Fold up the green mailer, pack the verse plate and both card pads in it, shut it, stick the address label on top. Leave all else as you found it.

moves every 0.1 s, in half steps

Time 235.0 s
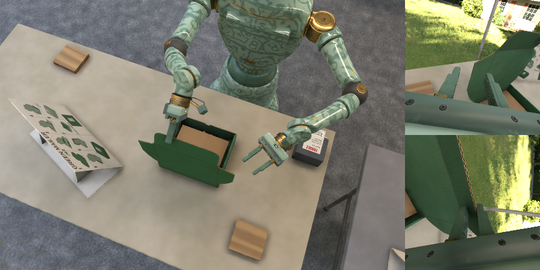C566 R478766366471559425479420445017e481774465 L546782348418523447446499584045e651775417

R500530507504500498493
R501526510504500498495
R502518511503500499497
R502518511
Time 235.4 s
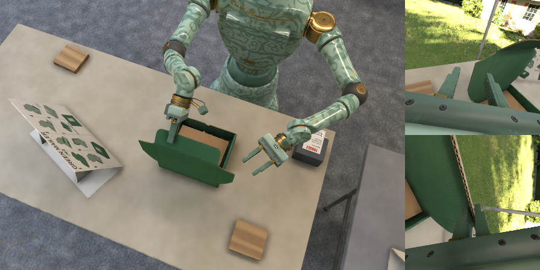C566 R478771367471561426478421443006e480778466 L546783348418523447446499584045e651776417

R504512509497500501500
R504514509490500505495
R501514506480500509500
R501512506471500512500
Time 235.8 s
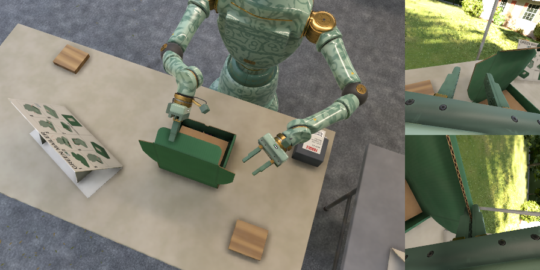C566 R479773369469554422481416449002e477783469 L546783348418523447446499584045e651775417

R500512504466500512500
R500512504465500514500
R501512503465500514500
R501512503468500513500
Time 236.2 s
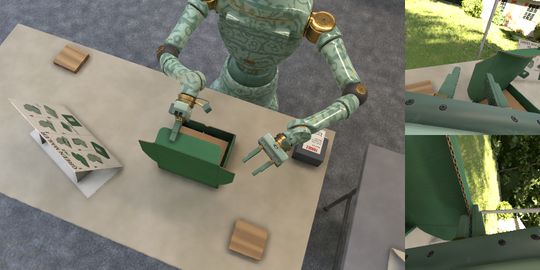C566 R479774370465528411490404474002e471795476 L546783348418523447446499584045e651775417

R501512503468500513500
R501512503468500513500
R499510502468500513500e495532523
R499510502466500512500e500530519
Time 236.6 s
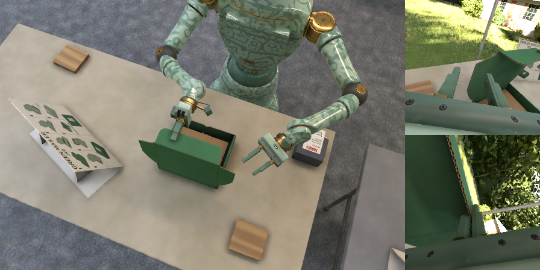C566 R479776370464501407500400499002e470803482 L546783348418523447446499584045e651775417

R499510502466500512500e505532518
R500510500465500514500e513532513
R500510500471500512516
R499504502488502504500
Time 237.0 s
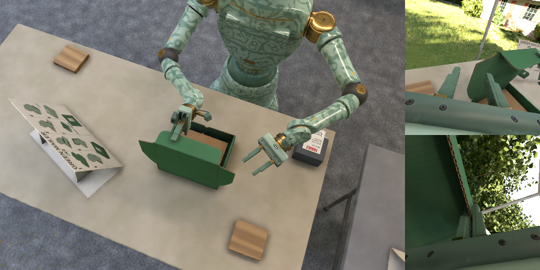C566 R479778370465477409509403522003e472809484 L546783348418523447446499584045e651775417

R499500502507502497519
R499496502516500494500
R502496501518500495500
R502498501512500496500
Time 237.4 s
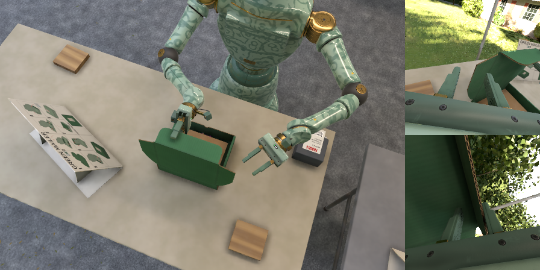C566 R479778370464482408507402516036e471808484 L546783348418523447446499584045e651775417

hold
hold
R501492503503500499504 L500498500
R501482506507500497516
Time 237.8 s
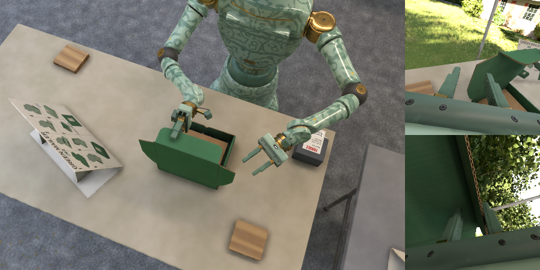C566 R479778370464485408506401514036e471807484 L546783348418523447446499584045e651775417

R503466514513500494500 L500498500
R508454524519500493500
R518456547526500488500
R526466568531500484500
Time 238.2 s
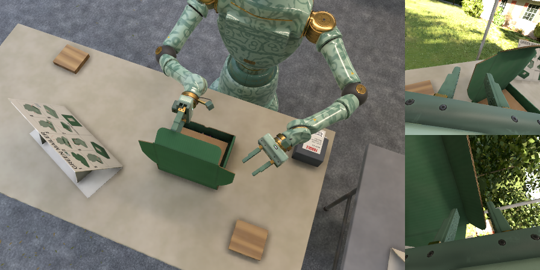C566 R481770376463500407500400500052e469803482 L546783347418523447446499584045e651775417

R513480572524496473500
R491490558512494458500 L500498500
R467502541504494448500
R455510523499494445500
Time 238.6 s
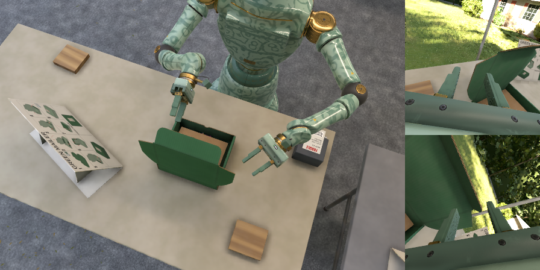C566 R481767388471520407473404488052e468805485 L546782347418523447446499584045e651775417

R449516513499494445500
R446518506499494445497 L500498500
R445518501498492447500
R446520499500492448497
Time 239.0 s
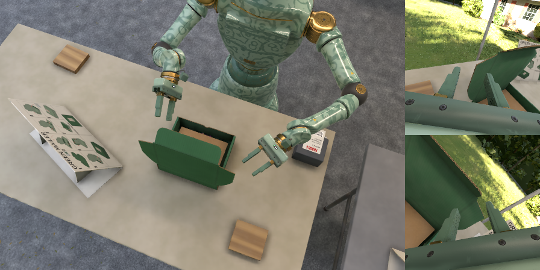C566 R471771390483528405443419486049e464807491 L546782347418523447446499584045e651775417

R449518498500494448500 L500500500
R450520497500494448500
R449520494498492447500
R449520494498492447500 L499498502
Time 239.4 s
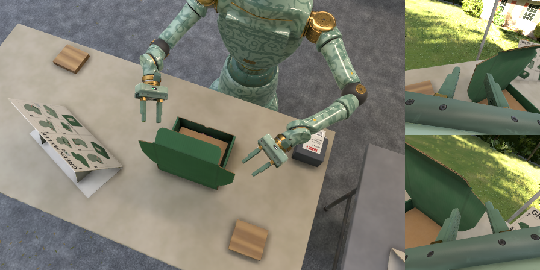C566 R459776388502531405415451482048e461807495 L546783347418523447446499584045e651775417

R449520494500494448500
R452520493500494448500 L500498500500502500500
R457518494499494452500
R463516495500494460500 L500498500
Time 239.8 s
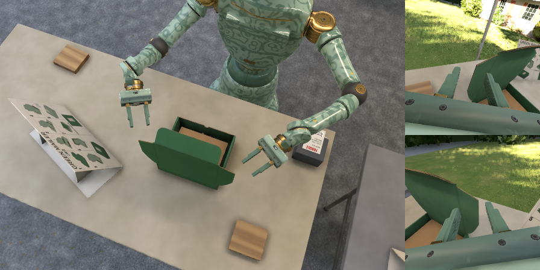C566 R449780387518527405404486477048e460806495 L546782347418523448446499584045e651775417

R473510497499496471500 L499498502
R484506499499498483500
R493502500500500493500
hold
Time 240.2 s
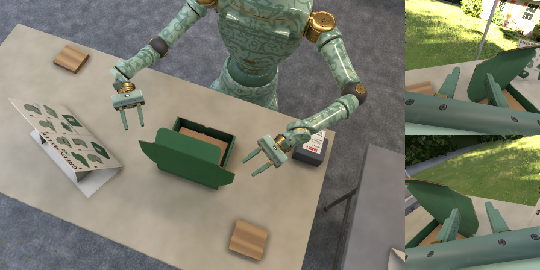C566 R445782386524523406403501475048e460806494 L546782347418523448446499584045e650775417

R502500501
hold
hold
hold
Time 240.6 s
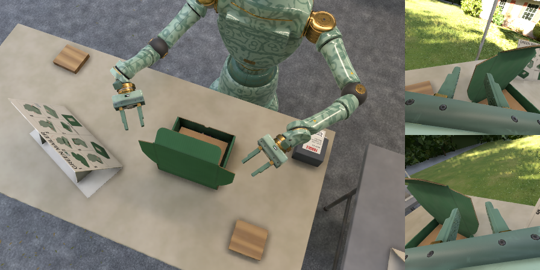C566 R445782386524523406403501476048e460806494 L546782347418523448446499584045e650775417

R507504481 L485504490
R514510459499498502500 L467510481498498499500
R515512446 L457514475
R515510450499498502492 L460512477497498501494
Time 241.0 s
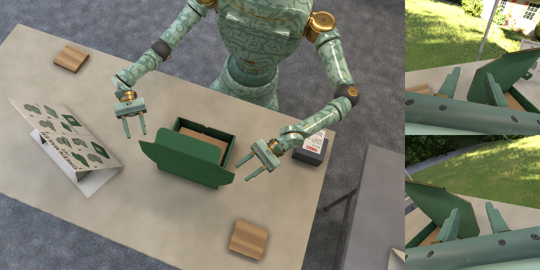C566 R448784377525523406403500474048e463804489 L539785342418523447446500584043e644775415

R515506462 L466506483
R516504475499500502485 L475506491499498502486
R517502492 L482502505
R520498506500500500494 L489500517500500500494
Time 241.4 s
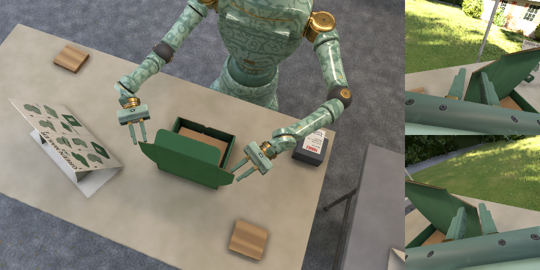C566 R451786373526523406404499474019e466802484 L533786342418522446445500584019e637777414

R518498516 L497498524
R522498518498500499495 L498498525500500500495
R523498517 L497498527500500500500
R529498514500498500495 L491498530500500500493
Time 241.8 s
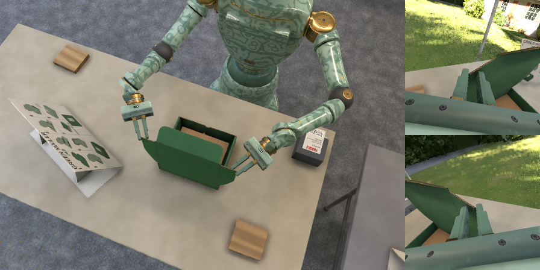C566 R454785377524522405403499475011e465806488 L534786346419523445444501583011e640779415

R533498511 L484498533
R532498509500496500496 L481500530502504501497
R529500507 L482500529
R525502506500498500497 L485502524500502500500
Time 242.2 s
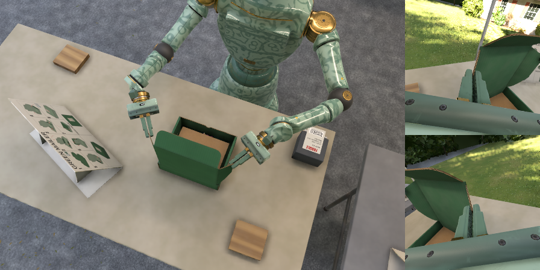C566 R459785379525522406403499474005e466809490 L532786351419523446445500583004e640782415

R518500505 L488502516
R509500501500498500505
hold
hold
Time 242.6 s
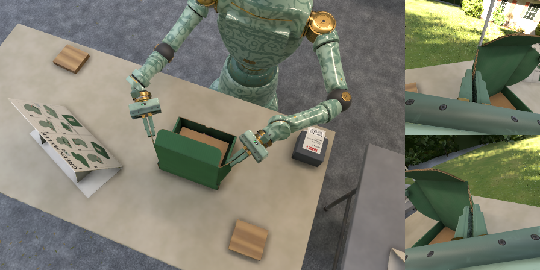C566 R461785379525522406403500474005e466810491 L531786352419522446445501583003e639783415

hold
R501498503500500500500 L501498503500500500500
hold
hold
